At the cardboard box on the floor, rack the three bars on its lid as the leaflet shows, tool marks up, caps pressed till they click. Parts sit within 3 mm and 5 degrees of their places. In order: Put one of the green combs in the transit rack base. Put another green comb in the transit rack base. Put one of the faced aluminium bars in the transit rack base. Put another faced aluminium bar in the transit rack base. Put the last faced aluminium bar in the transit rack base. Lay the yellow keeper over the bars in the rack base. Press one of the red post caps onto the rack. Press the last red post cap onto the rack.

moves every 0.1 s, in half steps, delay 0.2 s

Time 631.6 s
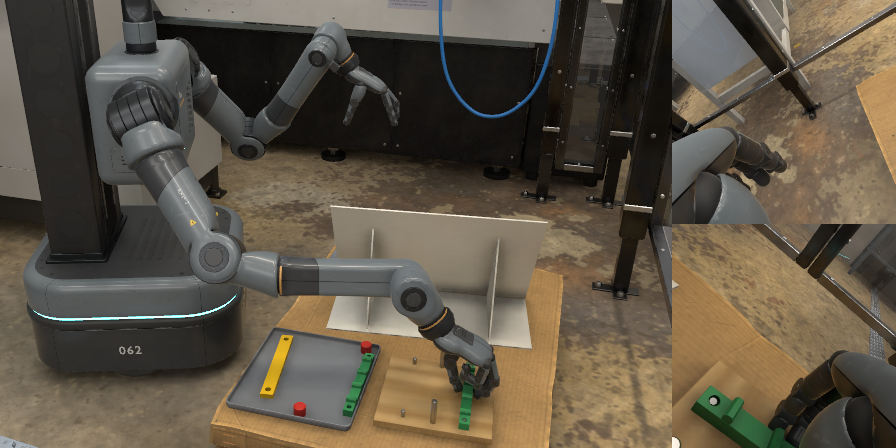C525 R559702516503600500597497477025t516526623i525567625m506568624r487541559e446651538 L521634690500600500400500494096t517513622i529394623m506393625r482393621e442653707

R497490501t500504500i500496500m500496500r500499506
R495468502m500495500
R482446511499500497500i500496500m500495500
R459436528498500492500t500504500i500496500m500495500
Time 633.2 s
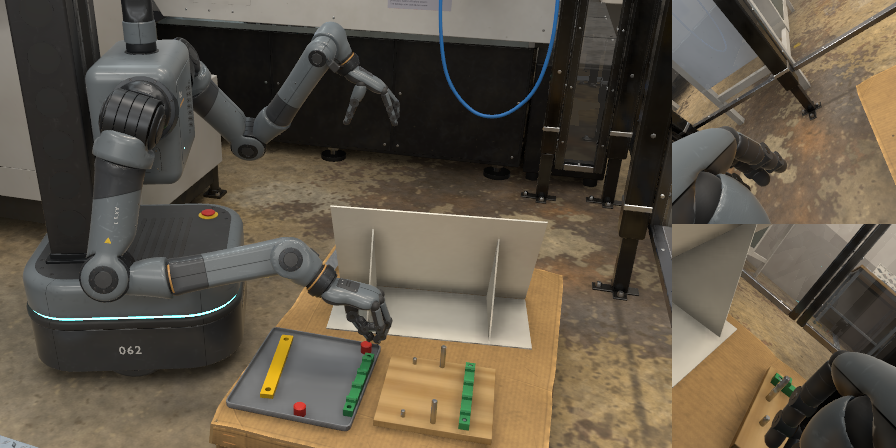C525 R516692541530595493593469479000t517537623i524552625m506551625r487540567e391666551 L521634690500600500400500494096t517513622i529394623m506393625r482393621e442653707

Rt500504500
R500510500t501509497i500494498m500495498r500500499
R500526500t502521491i499488495m500490494r500500497
R500536500t502514494i499491496m500494496
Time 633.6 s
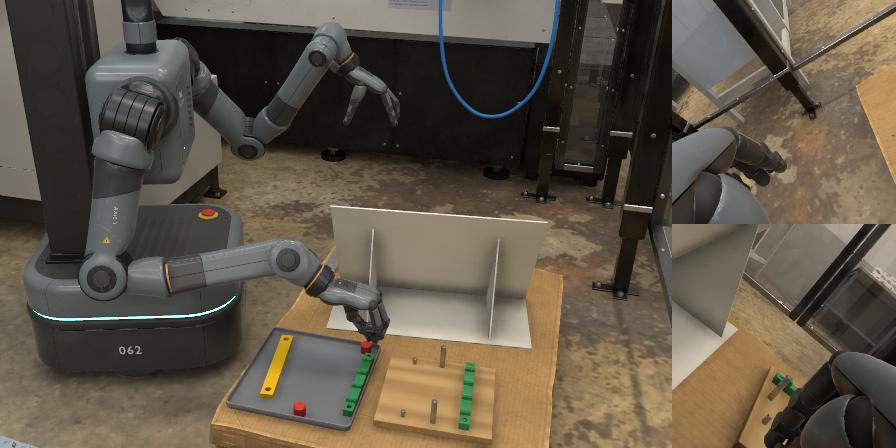C525 R516692542531595493592469478000t517540624i524552625m506551625r487540567e391666551 L521634690500600500400500494096t517513622i529394623m506393625r482393621e442653707

R500536500t501505498i500496498m500499499r500500497
R500530500t501500500i500498500m500501501r500500497
R500522500i500498500r500500497
R495514502t500501499i500498499r500501498
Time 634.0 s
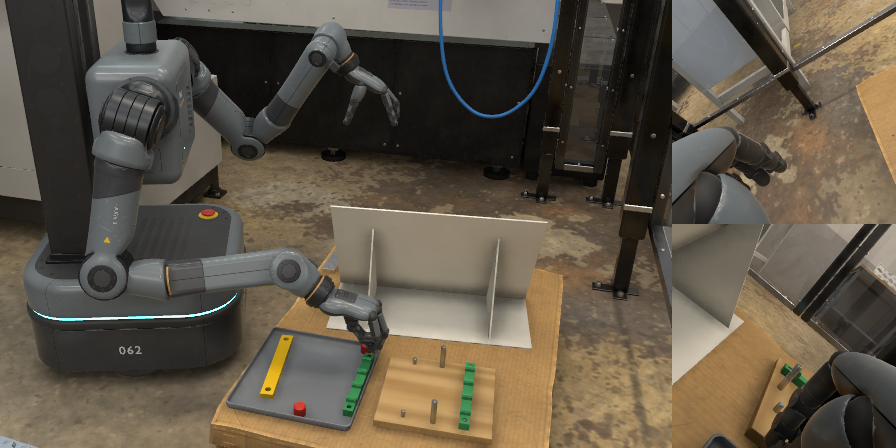C525 R517700542531595493592469478000t517542623i524552625m506549623r487540563e390667553 L521634690500600500400500494096t517513622i529394623m506393625r482393621e442653707

R486510504t500504498i500496498m500498499
R479508504t501505498i500494498m500495498r500501500
R476508505t501507498i500495498m500497498r500500501
R477508508t502508498i500495498m500497498
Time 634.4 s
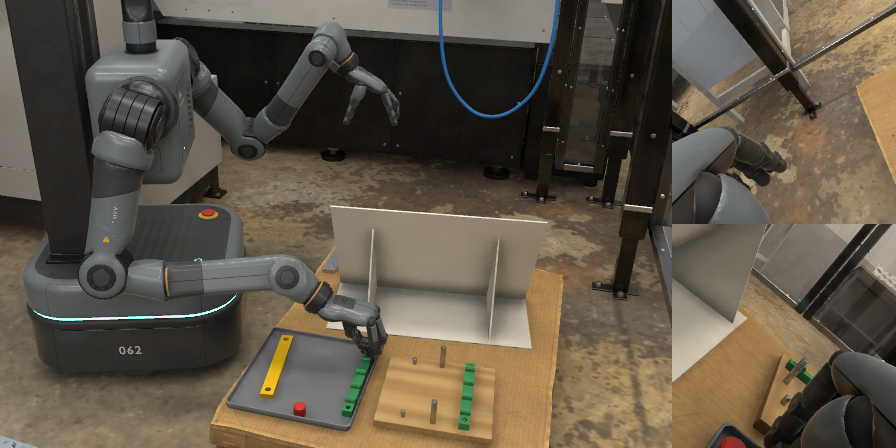C525 R515701542531595493592468479000t516542622i524551625m506550624r487541561e388667555 L521634690500600500400500494096t517513622i529394623m506393625r482393621e442653707

R477508508501500503500t502509498m500497498
R477508508t502510497i500494497m500496498
R477508508t502509497
R476508505i500495497e479492497
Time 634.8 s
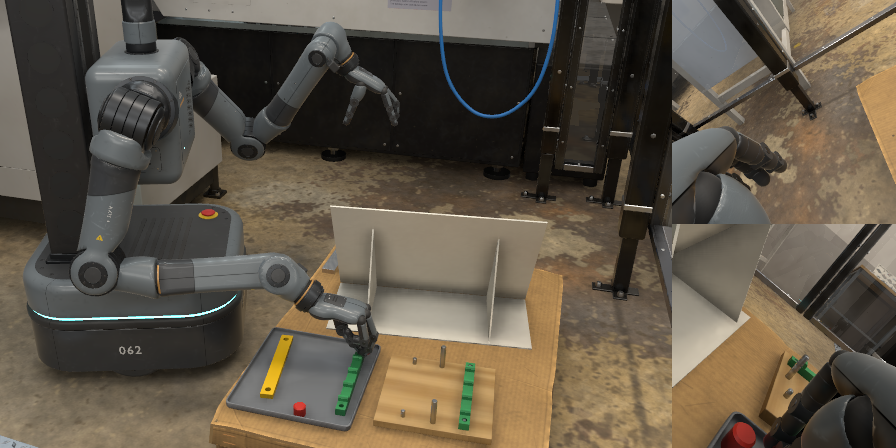C525 R511701544531595493592468478000t516542623i524550625m506549624r487541562e384666556 L521634690500600500400500494096t517513622i529394623m506393625r482393621e442653707

R476508505e478490490
R481500505t502510496i500494497e482490488
R491484504t502511496i499493497m500495497
R497472501t503513495m500495497r500500499
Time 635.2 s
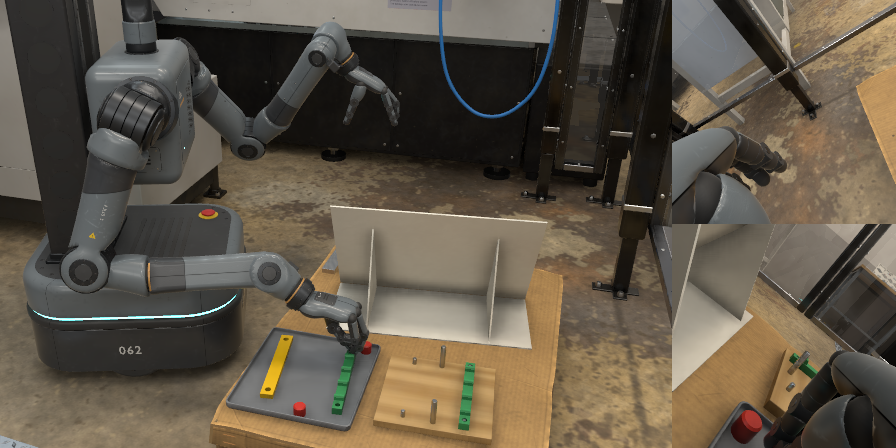C525 R506701545531595493592468478000t516543623i524550625m506549624r487541562e380664555 L521634690500600500400500494096t517513622i529394623m506393625r482393621e442653707

R500466500t503514495i499493497m500495497
R500474500t503515494i499493496m500494497
Rt503516494i499492496r500501499
Ri499492496
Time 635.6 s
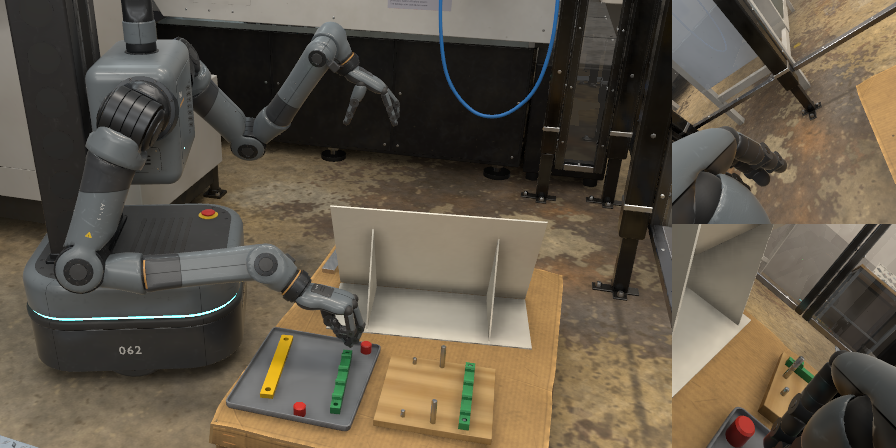C525 R505695545530595493593469478000t516542623i524549624m506549623r487541561e379663553 L521634690500600500400500494096t517513622i529394623m506393625r482393621e442653707

Ri499493496
Rt503513495i500494497m500496497r500501498
Rt501507497i500498498m500499499r500501497
Rt501501499i500501499m500502500
Rt500500499i500502500m500502501r500499500
R500498500t500501499i500502500r500499502
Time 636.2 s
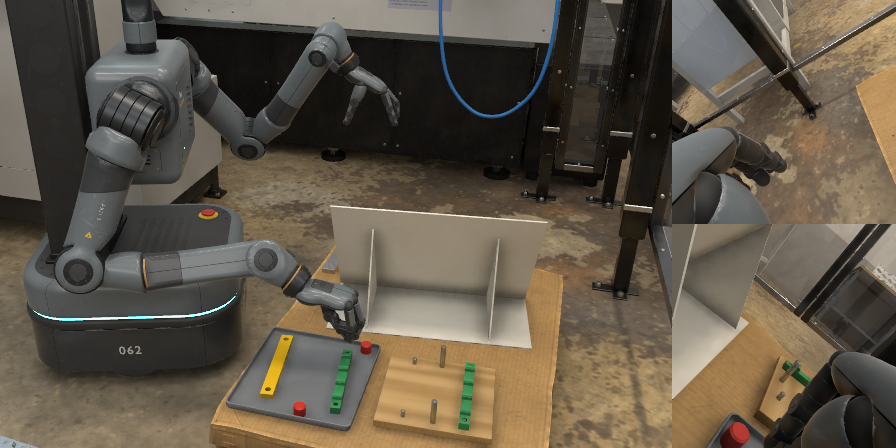C525 R505695545530595493593469478000t516541623i524549624m506549623r486543558e379663553 L521634690500600500400500494096t517513622i529394623m506393625r482393621e442653707

R500486496501500503500i500502500r500499503
R500470488502498505500i500502500m500499500
R496470470502496513500t501499500i501507502m500502500r500500502
R495482451503496523500t500491501i501514502m500511501r500499504
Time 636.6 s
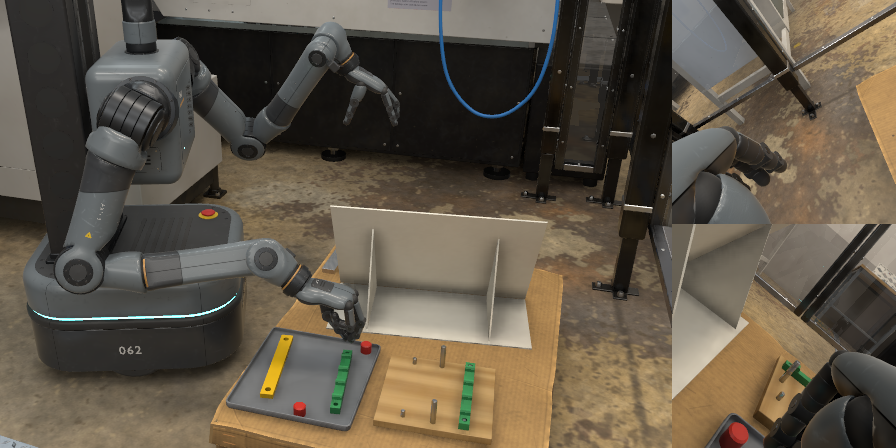C525 R505693545529596494593470478000t515539622i524549624m506550624r487541560e380663550 L521634690500600500400500494096t517513622i529394623m506393625r482393621e442653707

R494496444507494529500t500483501i502522501m500514500r500499505
R493504443506494531500t500484500i502520499m500517500r500499505
R493508450504496525500t501490500i501512498m500512500
R495508463504496518500
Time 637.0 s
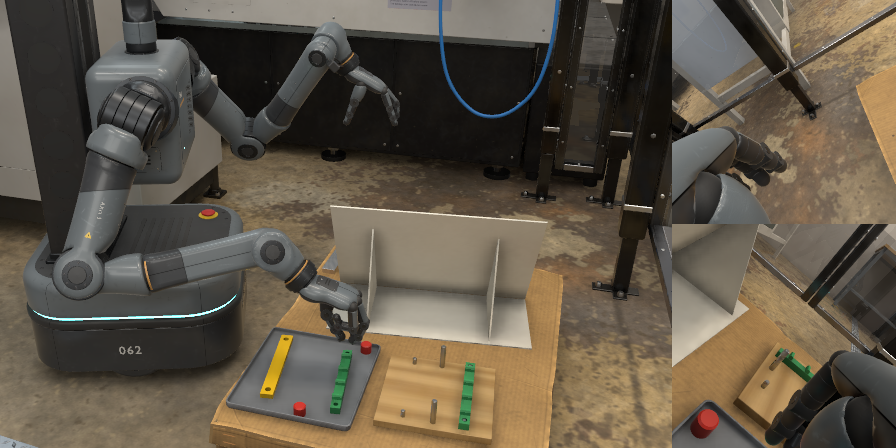C525 R503690535512599498598488482020t515527623i525564627m506562624r487540565e386658535 L521634690500600500400500494096t517513622i529394623m506393625r482393621e442653707

R497504477500498512500
R499502490500500504500
Rt501501500i500499499
hold
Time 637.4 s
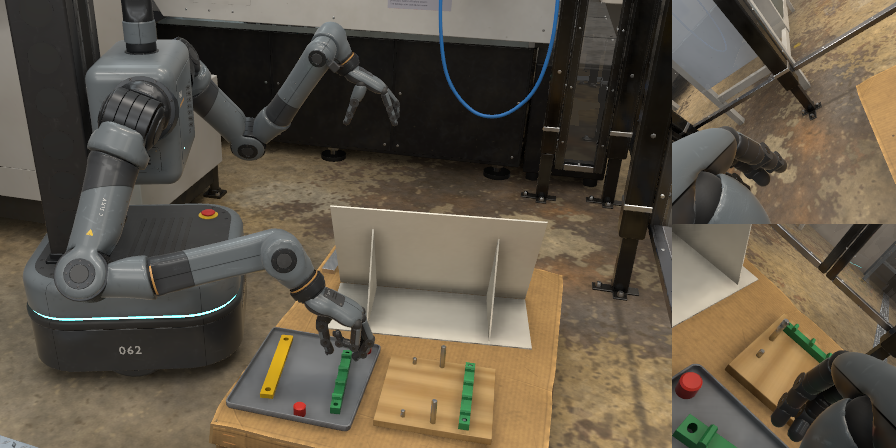C525 R502692528500600500599500484035t516521623i526573625m506571625r487540567e389656530 L521634690500600500400500494096t517513622i529394623m506393625r482393621e442653707

hold
R499512502
R498530503500498500500
R498542503
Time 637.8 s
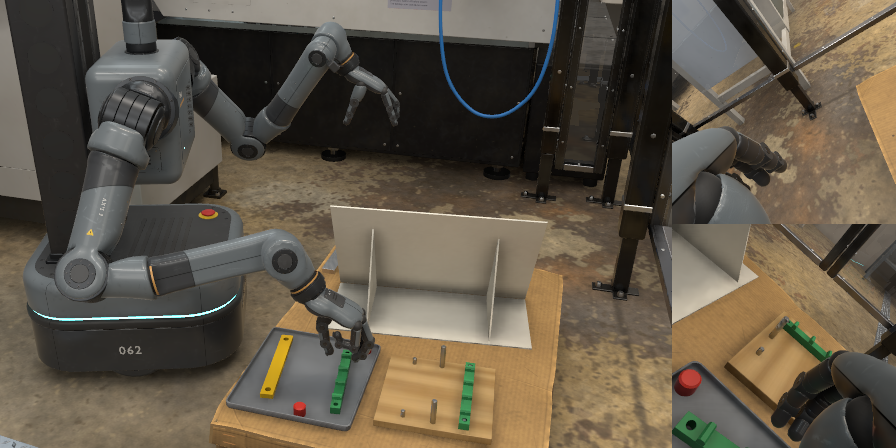C525 R502693528500600500599500484034t517522623i526571624m506572625r487540567e389656530 L521634690500600500400500494096t517513622i529394623m506393625r482393621e442653707

R499548502m500499500
R500544500t500504500i500496500m500495500
R500532500
R500518500t500504500i500496500m500495500
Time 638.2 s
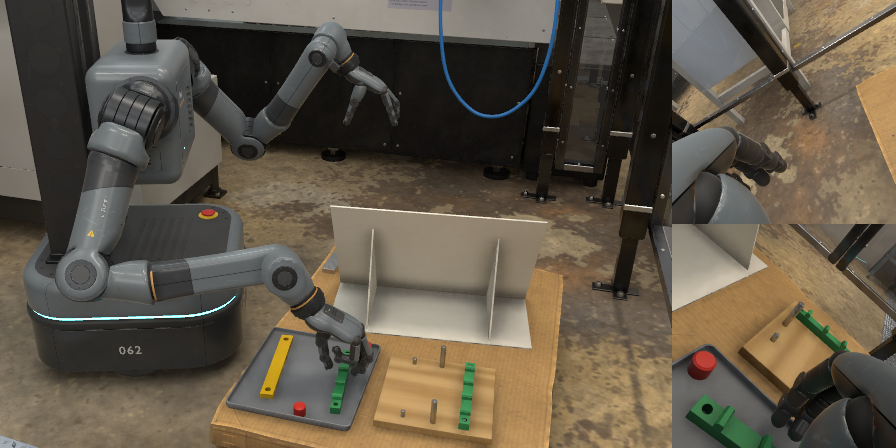C525 R502703529500600500599500485031t517522623i526571624m506570625r487540567e388657533 L521634690500600500400500494096t517513622i529394623m506393625r482393621e442653707

Rt500503500i500496500m500495500
Rt500503500i500496500m500495500
Rt500503500i500496500m500495500
Rt500504500i500496500m500495500
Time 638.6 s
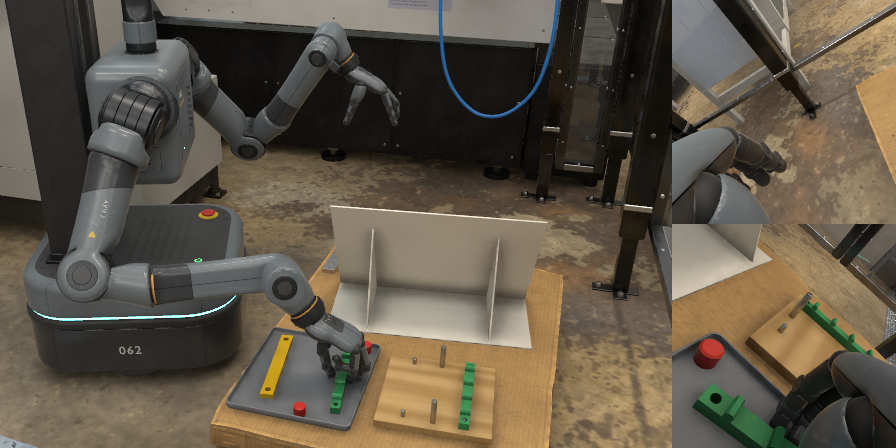C525 R502705529500600500599500485021t517527623i525565624m506563625r487540567e388658533 L521634690500600500400500494096t517513622i529394623m506393625r482393621e442653707

Ri500496500m500494500
Rt500499500i500496500m500500499
Ri500496500
Rm500501499
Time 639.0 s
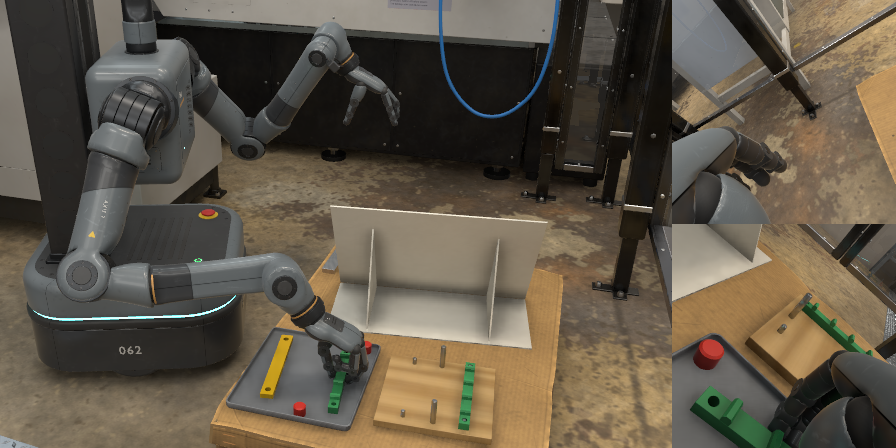C525 R502705529500600500599500485016t517528624i525561625m506560625r487540567e388658533 L521634690500600500400500494096t517513622i529394623m506393625r482393621e442653707

R505488498t501511497i500497498m500494498r500500499
R511472497t502524493i499492497m500488496r500500497
R531460494500502500500t504534487i499486494m500484493
R552454488500504500500t503532487i499484494m500484492r500500497
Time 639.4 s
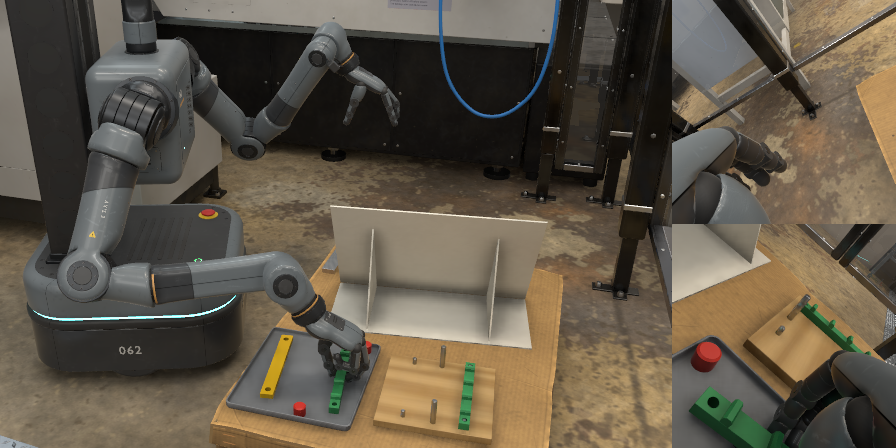C525 R503702528500600500599500485013t517530623i525559624m506559624r487540565e389658532 L521634690500600500400500494096t517513622i529394623m506393625r482393621e442653707

R571458484498506499500m500483492r500500497
R579466482498506499500r500500497
R581470481500506500500r500500497
R579474482500506500500
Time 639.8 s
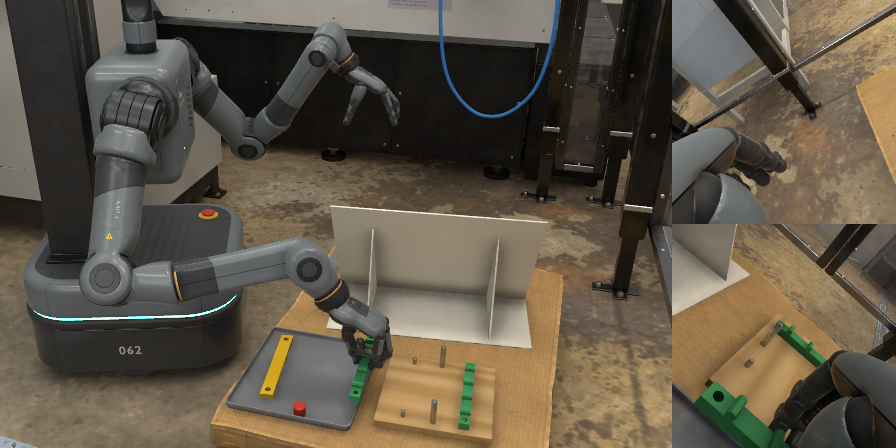C525 R517694525500600500598500481012t517531623i525559624m506559625r487540561e404658530 L521634690500600500400500494096t517513622i529394623m506393625r482393621e442653707

R565482486m500483491r500501497
R550486489498504499500
R529492493
Rr500501499
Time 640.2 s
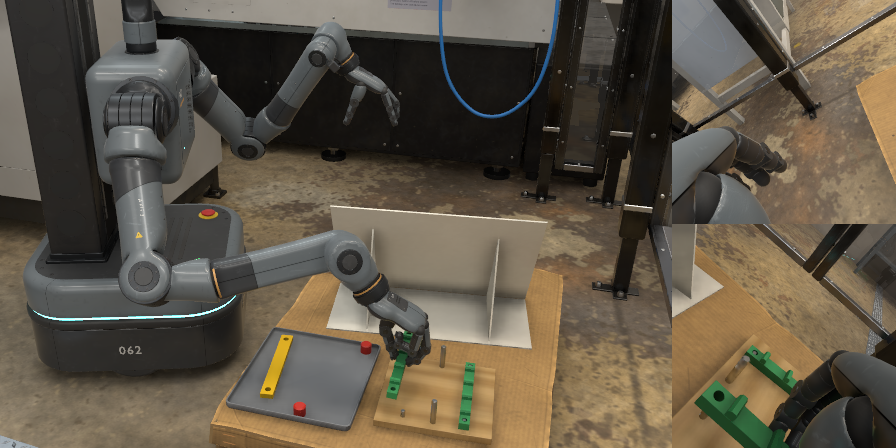C525 R531690522499600500598501478012t517531623i525560624m506559625r487541558e419656529 L521634690500600500400500494096t517513622i529394623m506393625r482393621e442653707

R500500500
hold
hold
R500512500499498497500
R503528499497494496500
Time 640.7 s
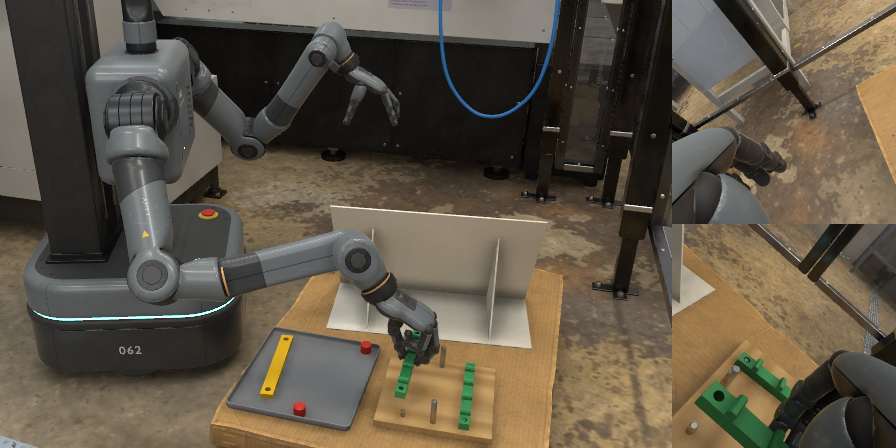C525 R533689522500600499597500477012t517531623i525560624m506559625r487542557e420656529 L521634690500600500400500494096t517513622i529394623m506393625r482393621e442653707

R503540499495492497500
R502542501493492496500
R500536500495494497500
R500528500
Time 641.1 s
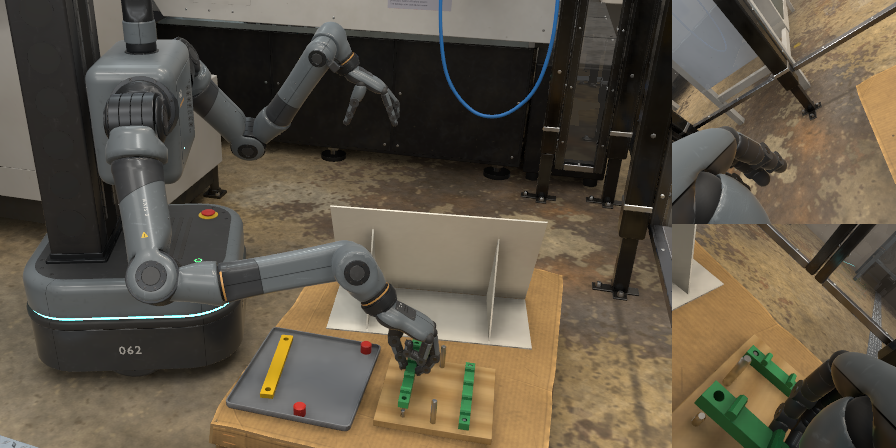C525 R533697522503600496598497483012t517531623i525560624m506559625r487542557e419657530 L521634690500600500400500494096t517513622i529394623m506393625r482393621e442653707

R500520500
R500518500
R498518499
R498516499
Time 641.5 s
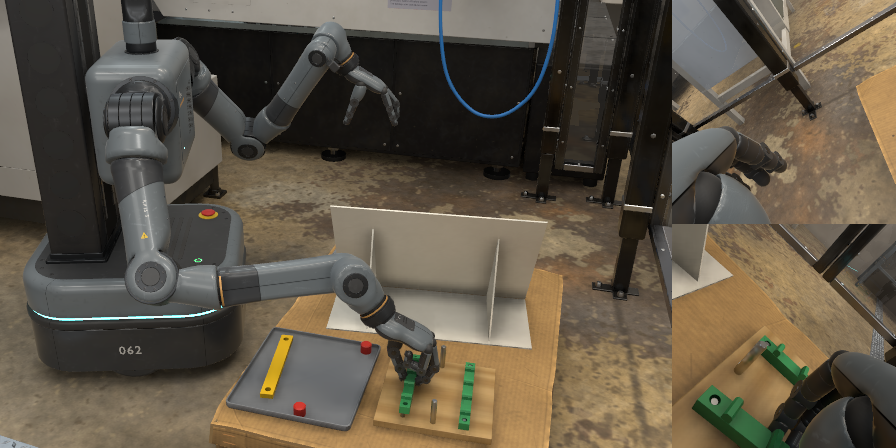C525 R534701522504600495599496484012t517531623i525559624m506558624r487542557e419658531 L521633690500600500400500494096t517513622i529394623m506393625r482393621e442653707

R498516499502500501500
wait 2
R498510499
R498500499
R498492499
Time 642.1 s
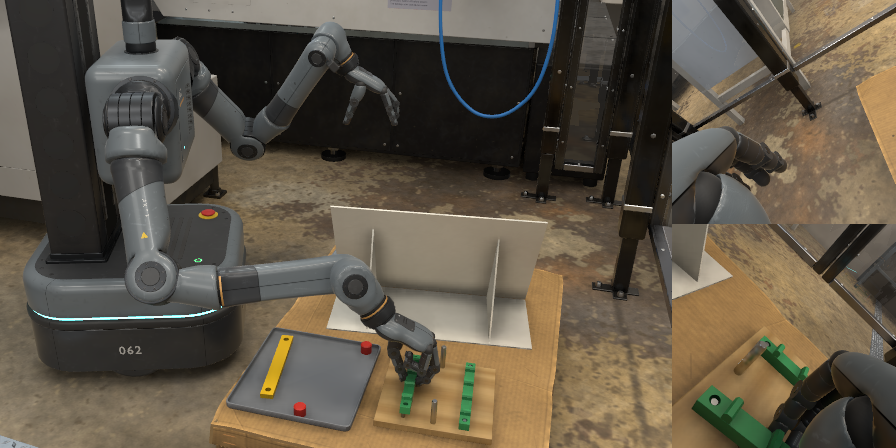C525 R534701522504600495599496484012t517530623i525559624m506558624r487542557e419658531 L521634690500600500400500494096t517513622i529394623m506393625r482393621e442653707

R498484499
R500478500
R500476500
R500476500
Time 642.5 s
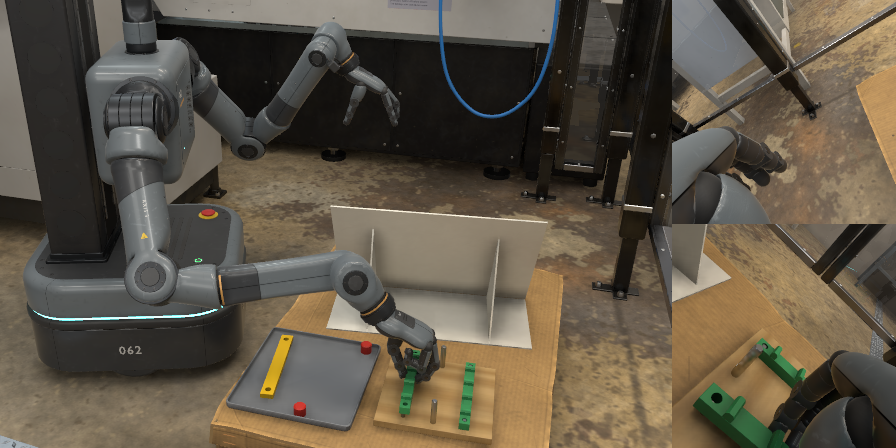C525 R534698522503600495599496484012t517530623i525559624m506558624r487542557e419657530 L521634690500600500400500494096t517513622i529394623m506393625r482393621e442653707

R500478500
R500486500
hold
R500498500
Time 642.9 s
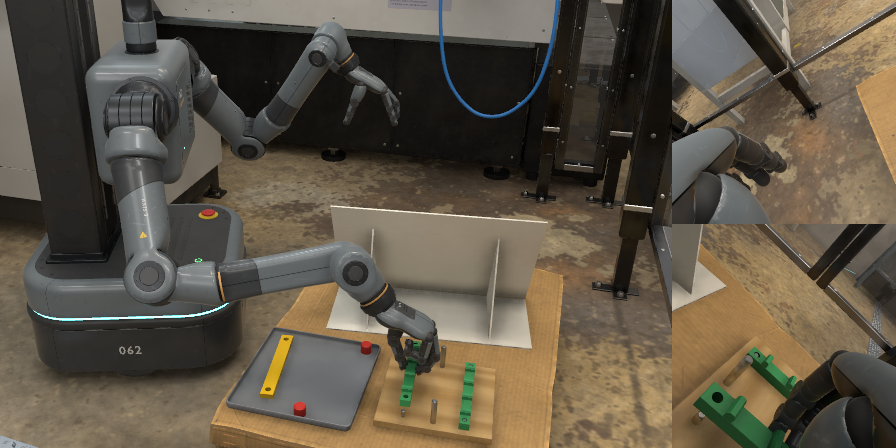C525 R533694522503600496599496484012t517530623i525559624m506558624r487542557e419657529 L521634690500600500400500494096t517513622i529394623m506393625r482393621e442653707

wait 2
R502512501502502501500
R503528499
R501532498502502501500
R498528499
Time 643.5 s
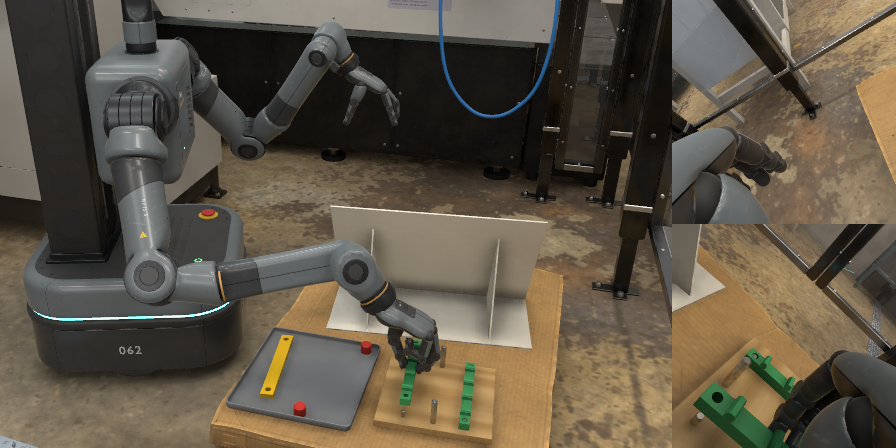C525 R534695522503600496598497483012t517530623i525559624m506558624r487542557e419657530 L521634690500600500400500494096t517513622i529394623m506393625r482393621e442653707

R499524502
R500524500
R498516499
hold
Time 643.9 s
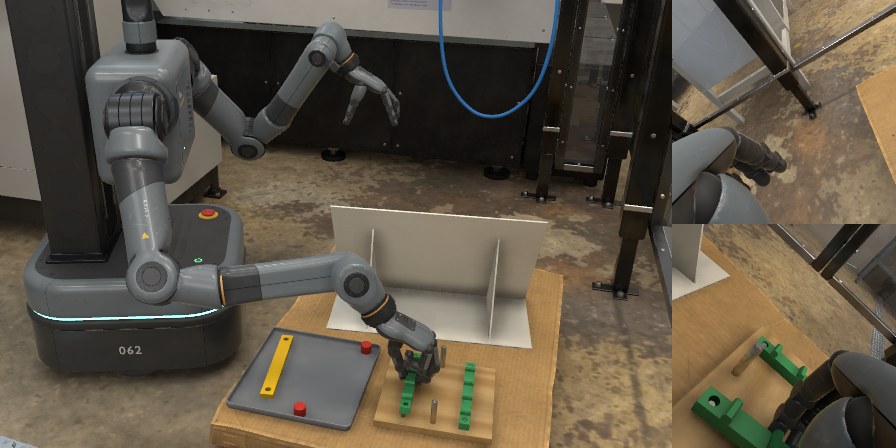C525 R534701522503600497598497483012t517530623i525559624m506558624r487542557e419658531 L521633690500600500400500494096t517513622i529394623m506393625r482393621e442653707

hold
R498510499
R498504499
R498500499
R498498499
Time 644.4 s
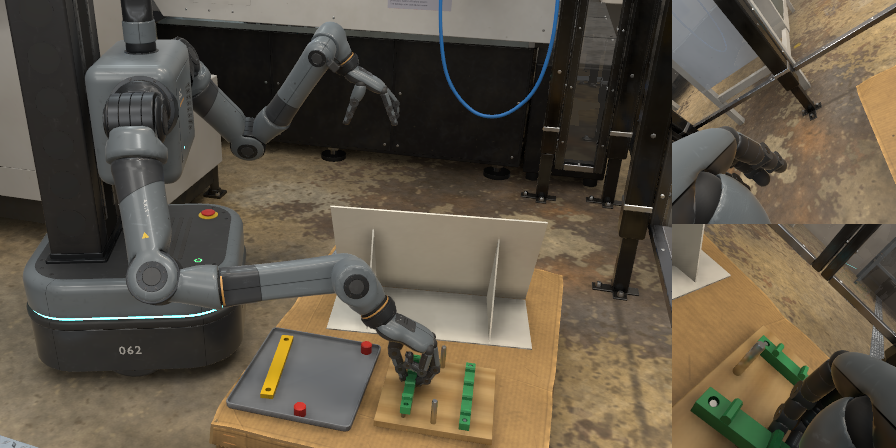C525 R534701522503600496598497483012t517530623i525559624m506558624r487542557e419658531 L521634690500600500400500494096t517513622i529394623m506393625r482393621e442653707

R497498501500502500500
R496498500500506500500
hold
hold
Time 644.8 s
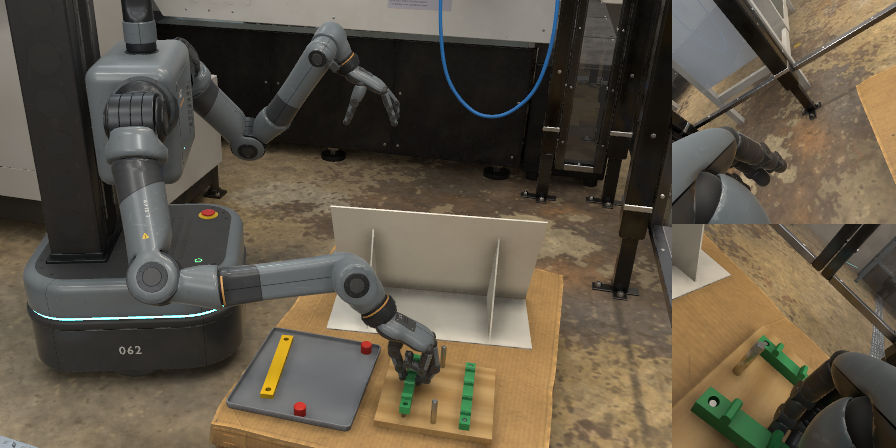C525 R534700522502600496598497481012t517530623i525559624m506558624r487542557e419658531 L521634690500600500400500494096t517513622i529394623m506393625r482393621e442653707

R500506500
R500514500m500483490r500501499
hold
hold
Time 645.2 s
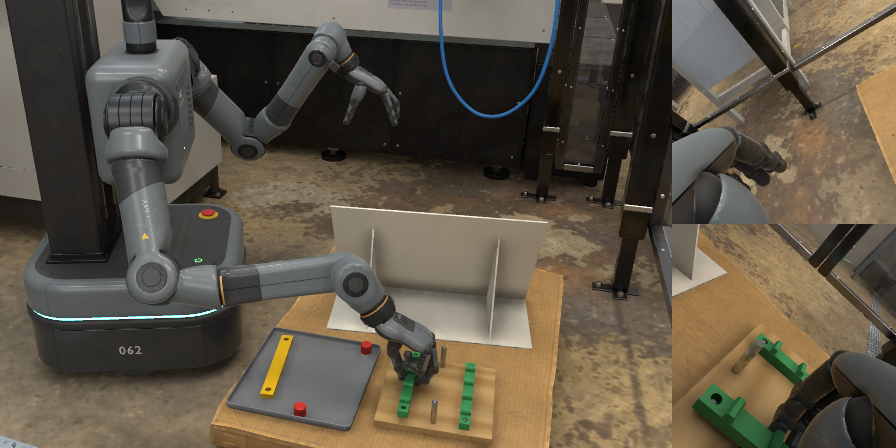C525 R533701522502600496598497480012t517530623i525559624m506558624r487542557e419658532 L521634690500600500400500494096t517513622i529394623m506393625r482393621e442653707

R500502500t503524491i499488495m500487493
Rt501508498i500496499m500495498
Rt500499500i500501500m500501500
Rt500499500i500501500m500501500
Rt500499500i500502500m500502500
Rt500498500i500502500m500502500
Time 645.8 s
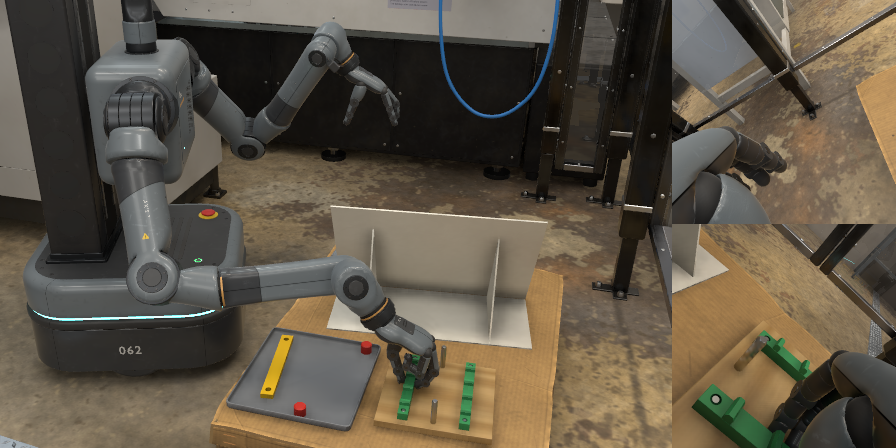C525 R533702522502600496598497480016t517528623i525561625m506560624r486543556e419658532 L521634690500600500400500494096t517513622i529394623m506393625r482393621e442653707

Rt500495500i501507500m500507500r500499502
Rt500491500i501509500m500510500r500499505
Rt500491500m500508500r500499505
Rt500493500r500499505
Rt500495500r500499505
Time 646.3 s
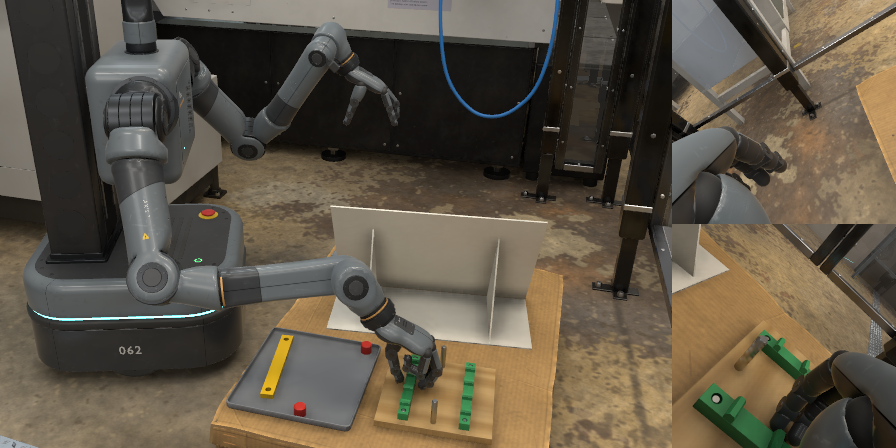C525 R533702522502600496598497480031t517522623i526570625m506570624r487542561e419658532 L521634690500600500400500494096t517513622i529394623m506393625r482393621e442653707

R497500501t500497501r500499504
R495500502r500499503
Rt500499501
Rt500500501r500500501
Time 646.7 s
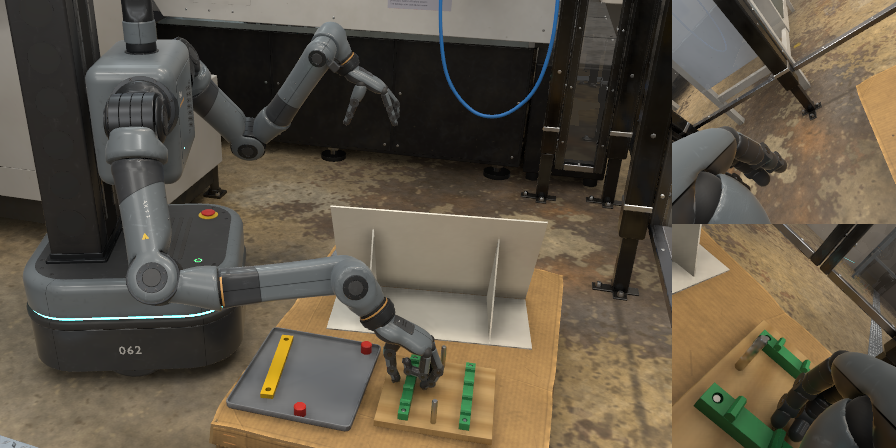C525 R533702522502600496598497480036t517519624i526571625m506571624r487540566e418658532 L521634690500600500400500494096t517513622i529394623m506393625r482393621e442653707

hold
R498498499t500501500
R499478502
R503454504499498497500t500498499i500503500m500503500
R516430513495492488500t500494499i501507500m500507500
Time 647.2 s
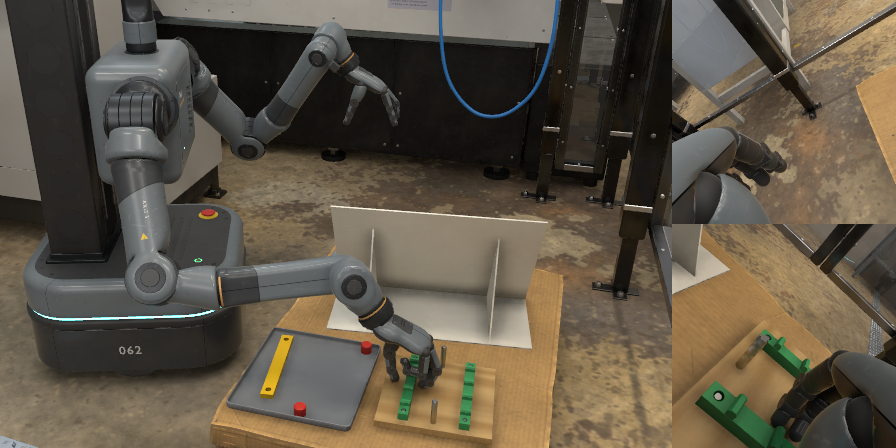C525 R532700522502600497598497480034t517520624i526571625m506571624r487540567e418658531 L521634690500600500400500494096t517513622i529394623m506393625r482393621e442653707

R529420525491486479500t500496500
R537412532487482474500
R538412535486480472500
R536412538484480471500
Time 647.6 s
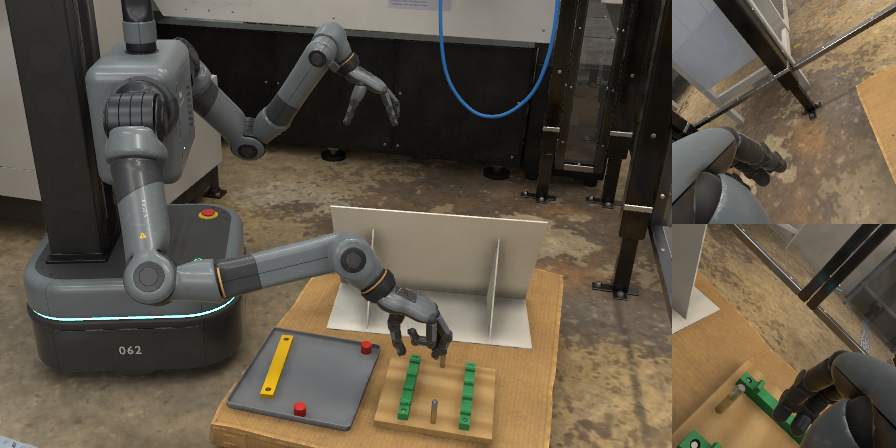C525 R538683526516598491598483490046t517516624i526577625m506578624r487540567e419657530 L521634690500600500400500494096t517513622i529394623m506393625r482393621e442653707

R535412540484480471500
R533410539485480469500
R531412538487480470500
R530412540486480472500
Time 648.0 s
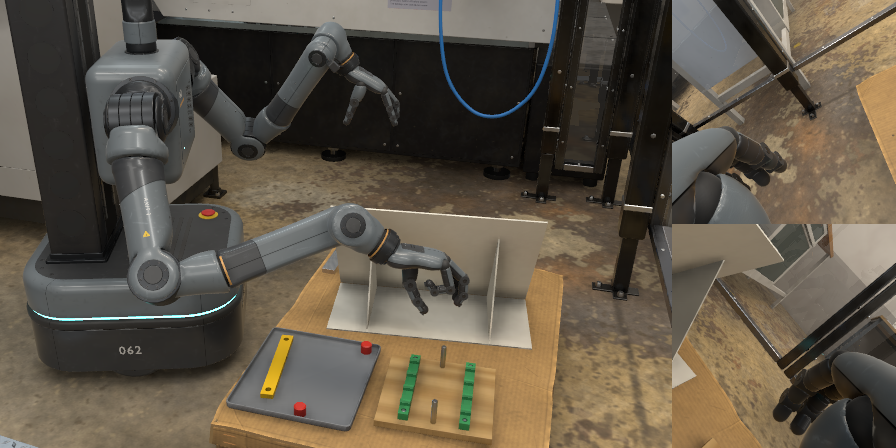C525 R547663534540590484592461507046t517516624i526578625m506578624r487540567e421656529 L521634690500600500400500494096t517513622i529394623m506393625r482393621e442653707

R528412541484482471500
R527412542483480470500
R526414544483480470500
R525414546483480470500
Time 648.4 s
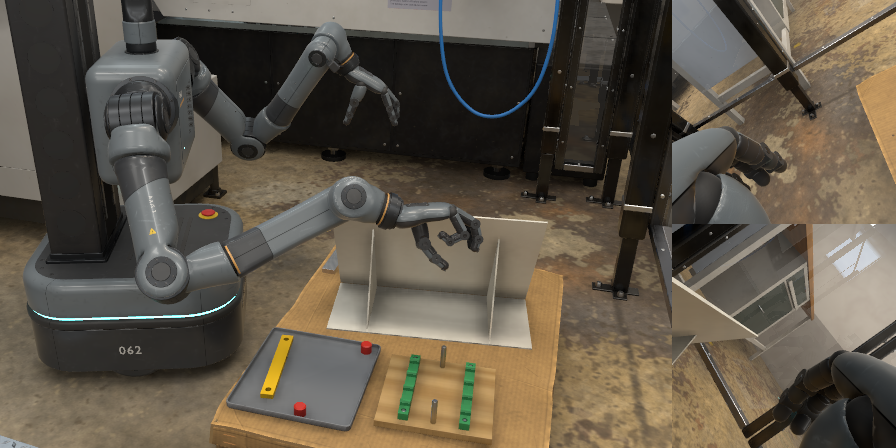C525 R554643543561577481579444526046t517516624i526578625m506578624r487540567e425654527 L521634690500600500400500494096t517513622i529394623m506393625r482393621e442653707

R524416548482478471500
R522416551479478472500
R522418551477478471500
R521420553477478471500
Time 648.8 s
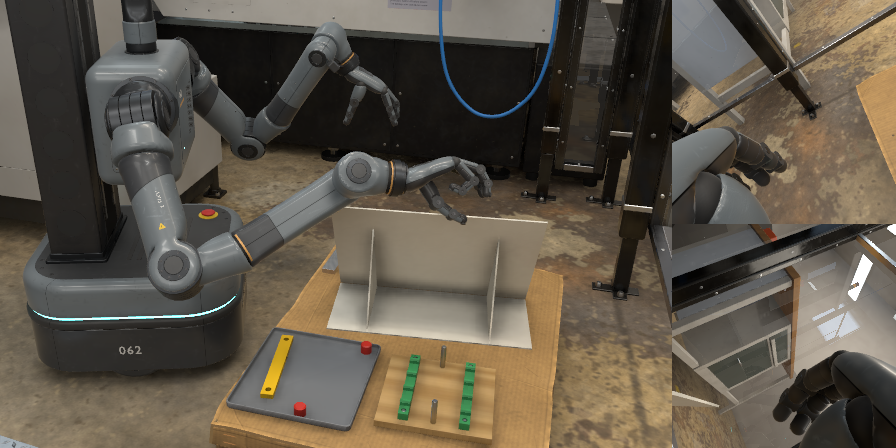C525 R560624554579559482559434546046t517516624i526578625m506578624r487540567e432649525 L521634690500600500400500494096t517513622i529394623m506393625r482393621e442653707

R520420555475476470500
R520422559471474470500
R519424561467474468500
R519428561465474469500
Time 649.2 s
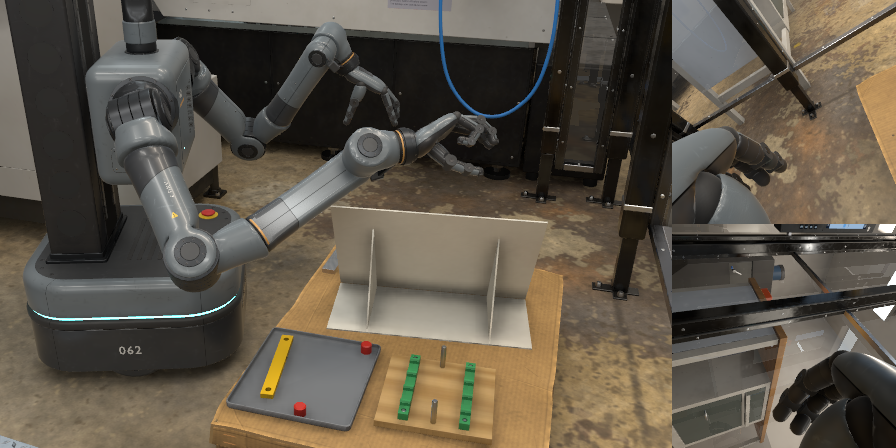C525 R565605566592536488534436568046t517516624i526578625m506578624r487540567e440641522 L521634690500600500400500494096t517513622i529394623m506393625r482393621e442653707

R516434562459472470500
R511444554457470471500
R506456542456470473500
R500468530455470475500
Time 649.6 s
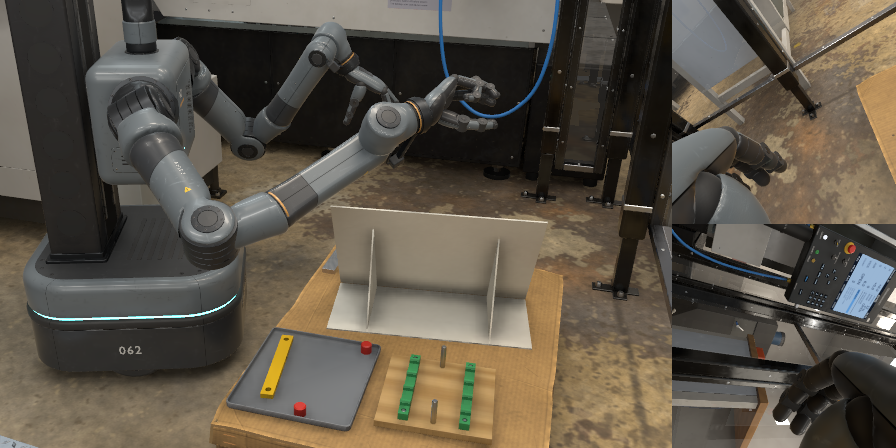C525 R569590580599512500505456589046t517516624i526578625m506578624r487540567e448623515 L521634690500600500400500494096t517513622i529394623m506393625r482393621e442653707

R493478517453470478500
R486490501452472483500
R478500486451472484500
R472510473448472487500
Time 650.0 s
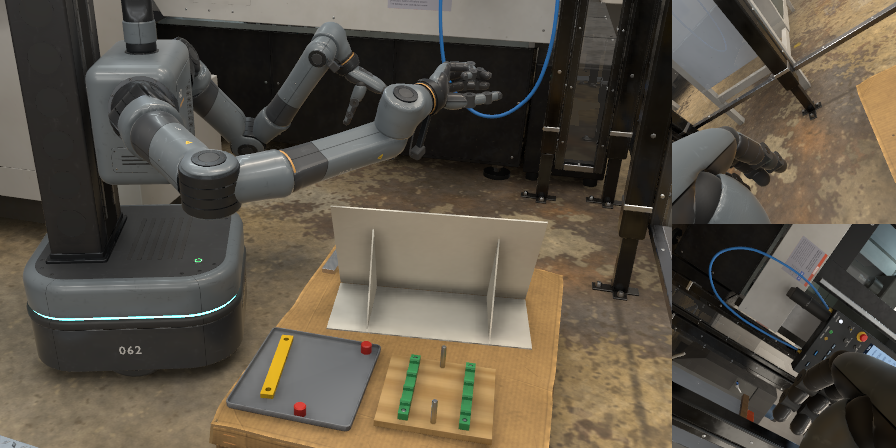C525 R567585586598498520479491597046t517516624i526578625m506578624r487540567e449598509 L521634690500600500400500494096t517513622i529394623m506393625r482393621e442653707

R467518465446474490500
R462524461445476497500
R461530455444476501500
R458534452443476503500
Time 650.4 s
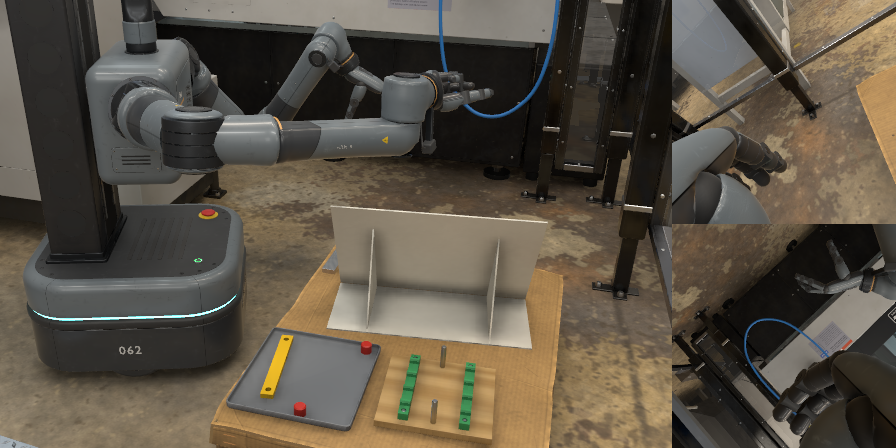C525 R560588580592502539462531587046t517516624i526578625m506578624r487540567e444583508 L521634690500600500400500494096t517513622i529394623m506393625r482393621e442653707

R458540452444478506500
R457544453443480507500
R456548455443480512500
R456552455444480514500
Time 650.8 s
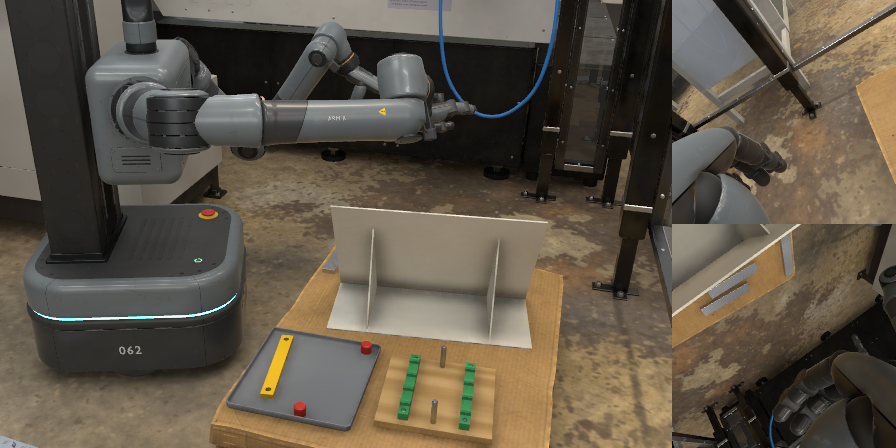C525 R550597570584522549449562560046t517516624i526578625m506578624r487540567e440577507 L521634689500600500400500494096t517513622i529394623m506393625r482393621e442653707

R459556459445480517500
R460562461446478518500
R462564465448480519500
R468558471458484518500
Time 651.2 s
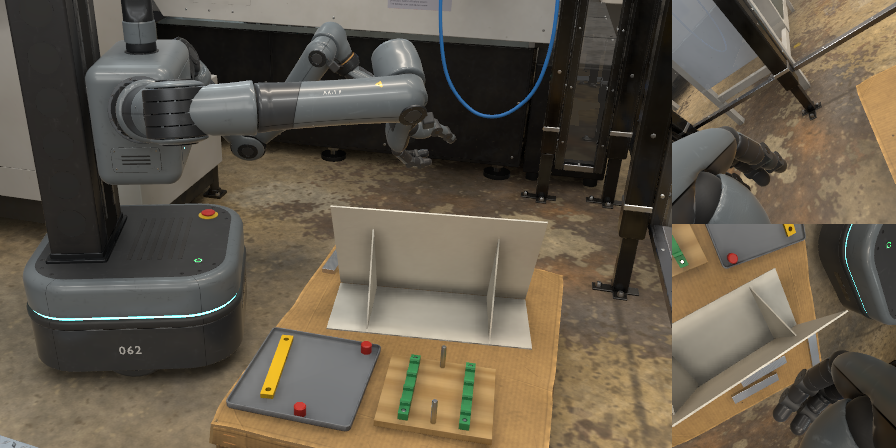C525 R541610561572551547435573522046t517516624i526578625m506578624r487540567e440574508 L521634690500600500400500494096t517513622i529394623m506393625r482393621e442653707

R478544481470488513500
R489526491483494509500
hold
hold
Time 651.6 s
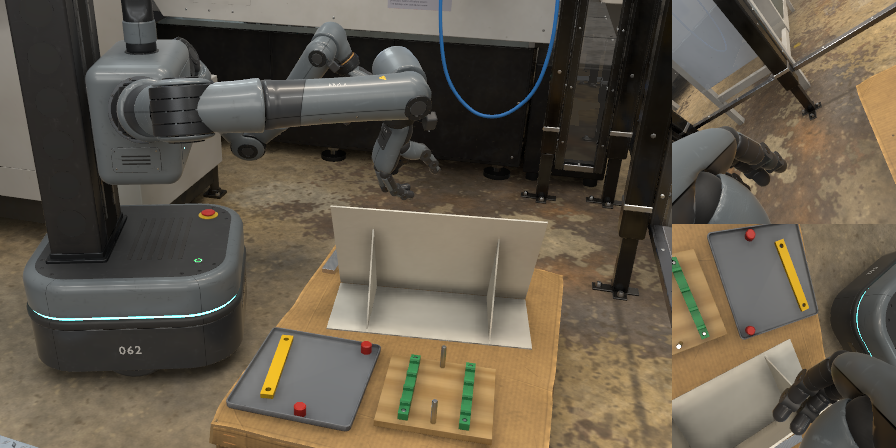C525 R535620556563567540427569499046t517516624i526578625m506578624r487540567e443574509 L521634690500600500400500494096t517513622i529394623m506393625r482393621e442653707

R500500500
hold
B501500507
B503500518
B505500533
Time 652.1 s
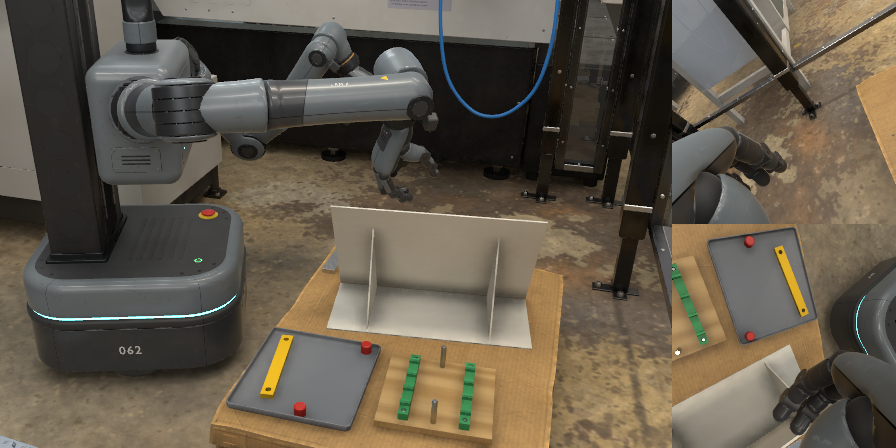C525 R536620556562568539427568499046t517516624i526578625m506578624r487540567e443574510 L521633690500600500400500493096t517513622i529394623m506393625r482393621e442653707

R501500503 L499500502 B506500546
R501500503500498500500 L498500503 B507500556
R501498503 B509501564
R501500503 B510501570
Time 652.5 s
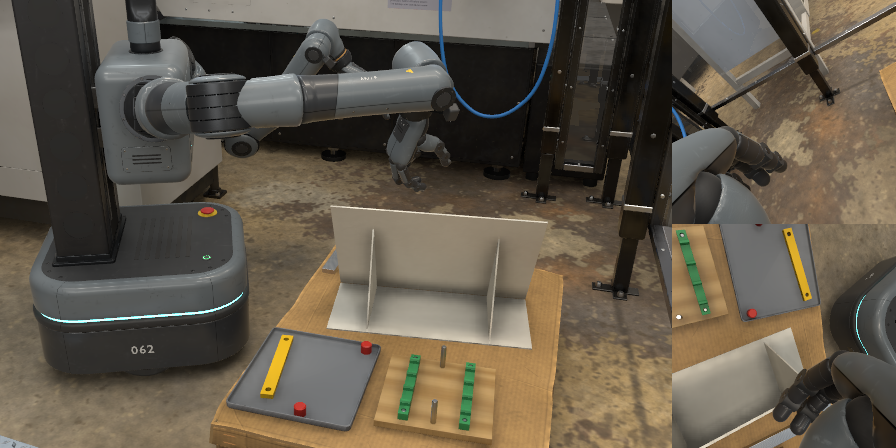C525 R546620576556568547428568489046t517516624i526578625m506578624r487540567e460574518 L514633707500600500402500481096t517513622i529394623m506393625r482393621e433653714

B511501574
B511501575
B511501574
B510501571
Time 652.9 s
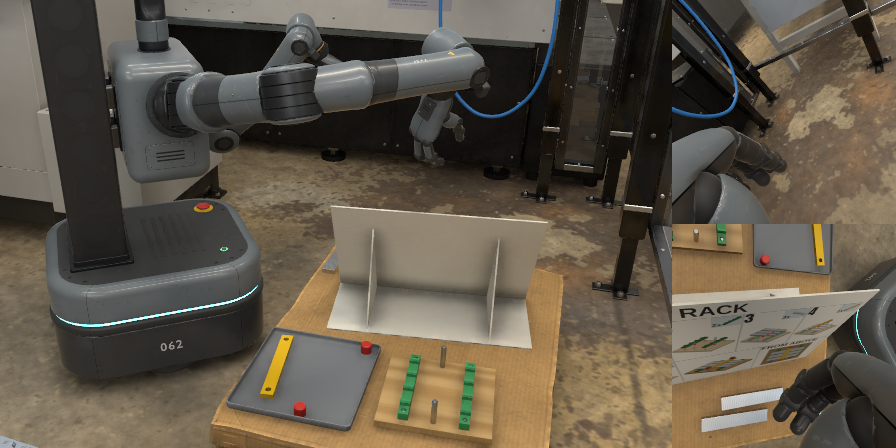C525 R557621613544568559432568473046t517516624i526578625m506578624r487540567e487574538 L497634734500600500408500460096t517513622i529394623m506393625r482393621e417653723

B509501566
B508501558
B507501547
B505500536
